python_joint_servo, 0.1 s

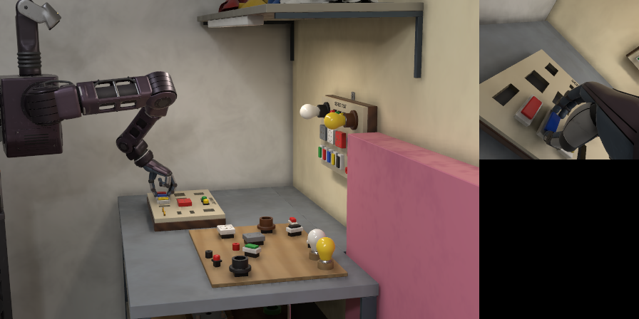R joints 98 5 -130 115 48 -76 138, 432 22 61, 0 0 -100, 98 -21 0, 28, tips 13 19 104, 19 60 105, 5 59 105, -8 34 53, -17 33 48. Torso joints 711. Base. Camera -164 -2043 564, 38 91 -18, 92 -39 -2
arm.servo_j([1.715, 0.081, -2.275, 2.010, 0.839, -1.320, 2.408])
arm.gripper.move(0.028)
arm.move_thumb(0.013, 0.019, 0.104)
arm.move_index(0.019, 0.060, 0.105)
arm.move_middle(0.005, 0.059, 0.105)
arm.move_ring(-0.008, 0.034, 0.053)
arm.move_little(-0.017, 0.033, 0.048)
torso.move(0.711)
base.move(0.000, 0.000, 0.000)

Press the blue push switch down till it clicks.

arm.servo_j([1.671, 0.063, -2.311, 1.978, 0.802, -1.305, 2.433])
arm.gripper.move(0.013)
arm.move_thumb(0.013, 0.030, 0.102)
arm.move_index(0.019, 0.054, 0.105)
arm.move_middle(0.005, 0.054, 0.104)
arm.move_ring(-0.008, 0.034, 0.051)
arm.move_little(-0.017, 0.033, 0.046)
torso.move(0.716)
